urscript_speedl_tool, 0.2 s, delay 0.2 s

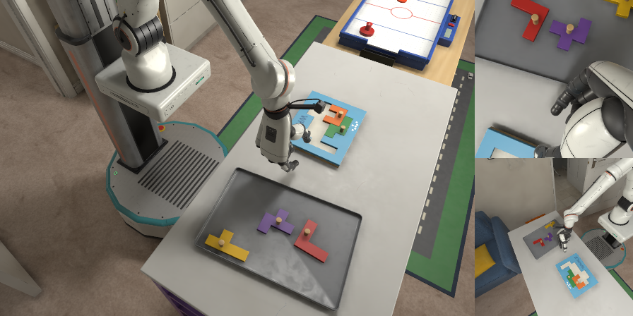R 185 765 568, 56 74 37, -41 64 -65, 35, tips 21 27 176, 21 106 178, 9 62 105, -14 57 93, -31 56 84. Base. Camera 856, 0 82 58, 100 0 0

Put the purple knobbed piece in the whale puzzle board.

speedl(in_tool([0.004, 0.158, -0.135, -0.31, 0.30, -0.59]), a=5)
rq_move(190)
set_thumb([0.000, 0.000, 0.000])
set_index([0.000, 0.000, 0.000])
set_middle([0.000, 0.000, 0.000])
set_ring([0.000, 0.000, 0.000])
set_little([0.000, 0.000, 0.000])
set_base([0.000, 0.000, 0.00])
